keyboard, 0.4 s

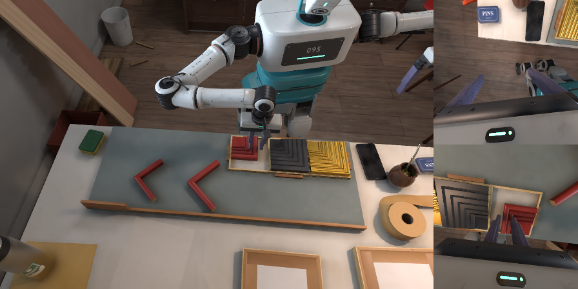R 138 908 557, 0 100 -1, -100 1 9, 28. L 706 764 705, 0 100 0, -99 0 -17, 128. Base. Camera 975, -1 85 53, 100 1 0

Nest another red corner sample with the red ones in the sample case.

R> a63 r21 s22 e21 z4
